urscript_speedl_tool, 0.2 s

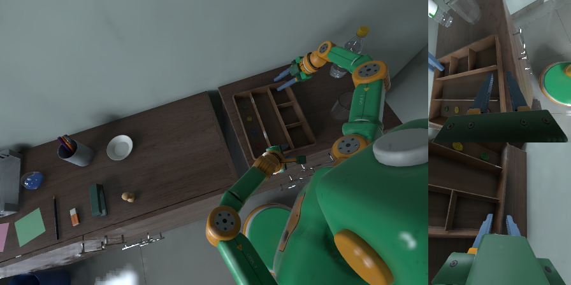R 191 753 559, -54 83 13, -24 -30 92, 31. L 185 752 260, 47 75 46, 22 40 -89, 31. Camera 784, -10 92 38, 99 10 0

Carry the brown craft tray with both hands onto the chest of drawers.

speedl(in_tool([0.001, 0.001, -0.017, 0.00, 0.00, 0.00]), a=5) # right
rq_move(156) # right
speedl(in_tool([0.012, -0.003, -0.016, 0.00, 0.00, 0.00]), a=5) # left
rq_move(157) # left
